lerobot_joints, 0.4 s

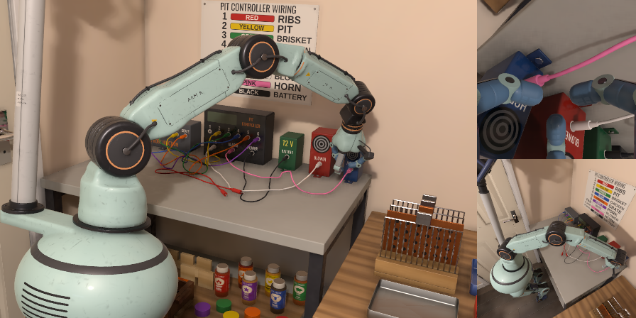R joints 38 48 60 33 56 -167, 587 -354 56, 38 16 -91, -40 92 0, 27, tips 0 -22 133, 18 11 133, -19 10 133. Torso joints 237. Base. Camera -880 -664 529, 87 39 -30, 42 -91 4
{"j1.pos": 37.9, "j2.pos": 47.8, "j3.pos": 60.4, "j4.pos": 33.0, "j5.pos": 56.0, "j6.pos": -167.2, "grip.pos": 19, "thumb_x.pos": 0.0, "thumb_y.pos": -21.8, "thumb_z.pos": 132.6, "index_x.pos": 18.5, "index_y.pos": 10.7, "index_z.pos": 132.9, "middle_x.pos": -18.6, "middle_y.pos": 10.3, "middle_z.pos": 132.8, "t1.pos": 236.5, "forward.pos": 0.0, "left.pos": 0.0, "turn_left.pos": 0.0}

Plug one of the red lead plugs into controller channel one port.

{"j1.pos": 35.7, "j2.pos": 29.7, "j3.pos": 86.7, "j4.pos": 32.2, "j5.pos": 43.7, "j6.pos": -156.1, "grip.pos": 19, "thumb_x.pos": 0.0, "thumb_y.pos": -21.4, "thumb_z.pos": 133.0, "index_x.pos": 18.3, "index_y.pos": 10.7, "index_z.pos": 133.0, "middle_x.pos": -18.8, "middle_y.pos": 10.3, "middle_z.pos": 132.7, "t1.pos": 236.5, "forward.pos": 0.0, "left.pos": 0.1, "turn_left.pos": 0.0}
